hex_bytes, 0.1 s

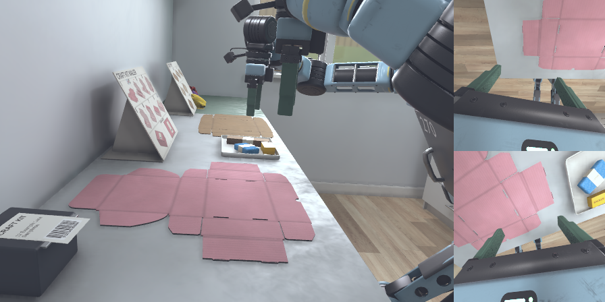R 84 147 991, -1 100 1, 21 0 98, 110. L 101 71 568, 0 100 0, 21 0 98, 110. Base. Camera 343, 2 27 96, 100 -6 0

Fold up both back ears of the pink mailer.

8008008008008008000008008008008008008000008227D684A
